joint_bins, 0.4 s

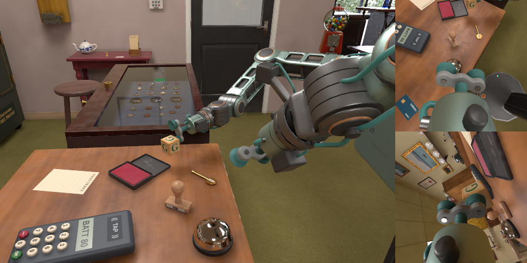R joints 89 45 65 102 -23 10 10, 665 -97 100, 70 72 -5, -23 15 -96, 0. L joints 158 59 40 125 37 -23 101, 488 230 228, 40 -54 -74, -87 -47 -14, 40. Torso joints 642. Camera 553 643 475, 5 -90 -44, -100 -6 1

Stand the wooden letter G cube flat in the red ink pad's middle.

119 83 136 41 128 65 157 0 128 128 128 128 128 128 128 255 128
